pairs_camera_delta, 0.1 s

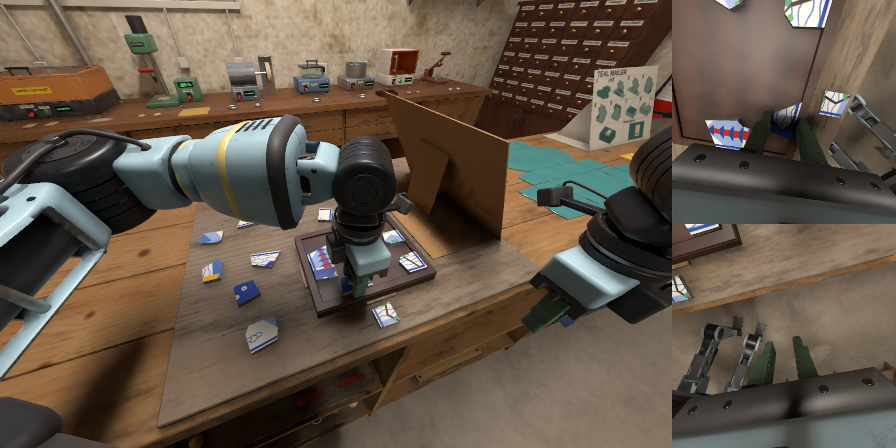R 272 121 293, 0 75 66, 94 -23 26, 25. L 32 99 399, 0 74 67, 32 63 -70, 36. Base. Head 10 41. Camera 388, 0 -75 -66

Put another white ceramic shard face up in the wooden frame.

R: position x=+0 y=+0 z=+0 | L: position x=-3 y=-11 z=-9 rotation rx=+0.0 ry=-0.4 rz=-0.3 | base forward=+0 left=+0 turn_left=+0.0
